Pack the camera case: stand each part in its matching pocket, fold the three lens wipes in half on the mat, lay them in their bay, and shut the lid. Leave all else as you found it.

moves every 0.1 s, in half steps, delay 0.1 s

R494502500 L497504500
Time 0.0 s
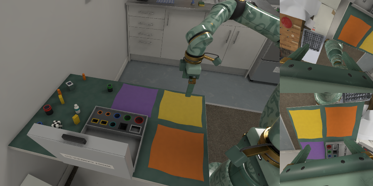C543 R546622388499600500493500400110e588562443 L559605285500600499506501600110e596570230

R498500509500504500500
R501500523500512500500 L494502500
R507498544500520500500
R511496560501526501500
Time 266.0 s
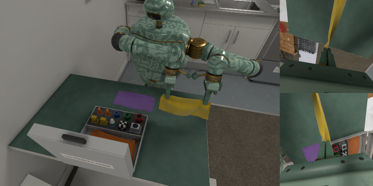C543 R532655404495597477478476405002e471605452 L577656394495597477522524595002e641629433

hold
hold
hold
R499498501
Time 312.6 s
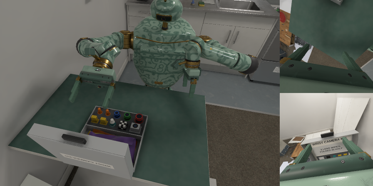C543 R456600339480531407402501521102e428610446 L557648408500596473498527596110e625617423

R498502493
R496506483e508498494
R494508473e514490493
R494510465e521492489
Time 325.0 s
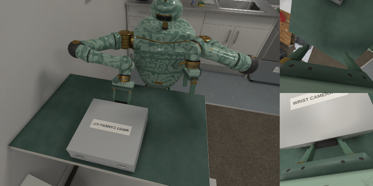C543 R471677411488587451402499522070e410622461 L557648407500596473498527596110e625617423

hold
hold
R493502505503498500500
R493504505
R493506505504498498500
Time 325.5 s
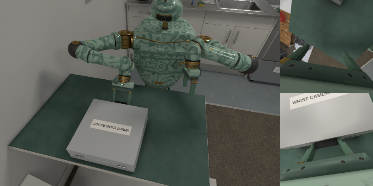C543 R471678411489587452402499522070e409623461 L557648407500596473498527596110e625617423

R492506506
R492506506
R492508506506498500500
R492508506
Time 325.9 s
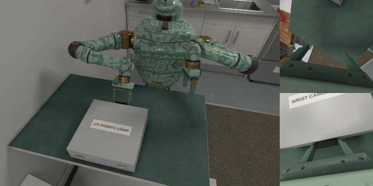C543 R472680411489587453402500522070e409623461 L557648407500596473498527596110e625617423

R492506506
R492506506
R492508506
R492508506
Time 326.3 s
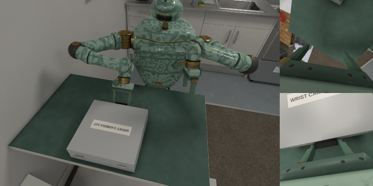C543 R472681411490588454402500521070e409624461 L557648407500596473498527596110e625617423

R492508506503500500500
R492508506
R492508506506500500500
R492506506
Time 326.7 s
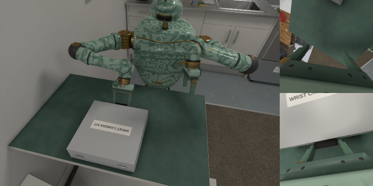C543 R472683412490588454402500521070e409625461 L557648407500596473498527596110e625617423

R492506506
R492508506
R492508506
R492506506
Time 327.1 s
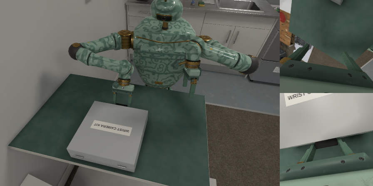C543 R472684412490589455402500522070e409626461 L557648407500596473498527596110e625617423

R492510506
R492510506506498500500
R497500503501500501500
R495500503501500501500
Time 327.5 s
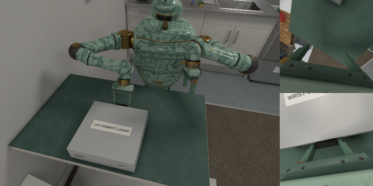C543 R472684412490589455402500522070e409626461 L557648407500596473498527596110e625617423

hold
hold
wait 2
R499500501500500500500
hold
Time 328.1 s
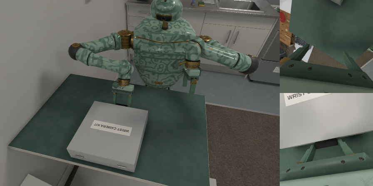C543 R472684412490589455402500522070e409626461 L557648407500596473498527596110e625617423

hold
hold
R499498501
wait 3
R500498500500500500540
hold
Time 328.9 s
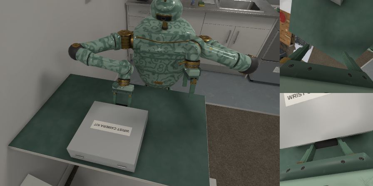C543 R472684412490589455402500522070e409626461 L557648408500596473498527596110e625617423

hold
R501500501
hold
hold
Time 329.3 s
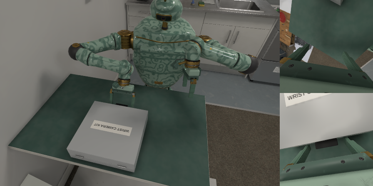C543 R472684412490589455402500522110e409626461 L556648408500596473498527596110e625617423

R496484507501498501500
R495468514503498503500
R495450517504500501500
R494440519
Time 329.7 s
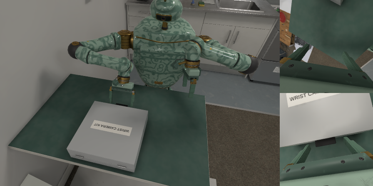C543 R471679414490589456402499521110e409624462 L556648408500596473498527596110e625617423

R486438522507500498500
R477438525510500498500
R470440524513502498500
R470440524513502498500
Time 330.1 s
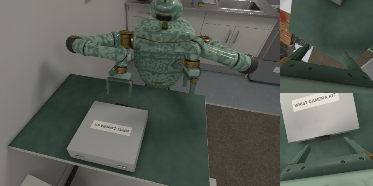C543 R467666418491592461402499521110e406618467 L556648408500596473498527596110e625617423

R470440524513500498500
R467440525513500498500
R466440526513500498500
R470442524511500499500
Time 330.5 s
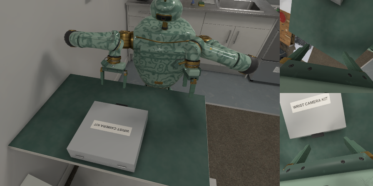C543 R461653424493595470402500521110e403613475 L556648408500596473498527596110e625617423

R476454518508500499500
R482466514507502498500
R491482508506502500500
R497492503
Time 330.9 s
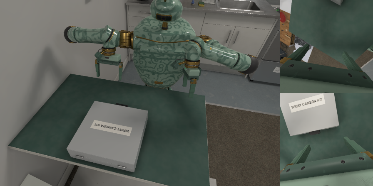C543 R456644428494597475402500521110e401610480 L556648408500596473498527596110e625617423

hold
hold
hold
hold
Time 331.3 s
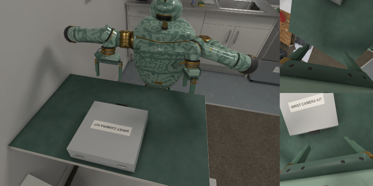C543 R456644428494597476402499521110e402610480 L556648408500596473498527596110e625617423

hold
hold
hold
hold
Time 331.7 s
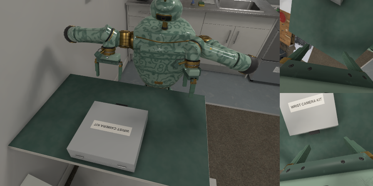C543 R456644428494597476402499521110e402610480 L556648408500596473498527596110e625617423

done
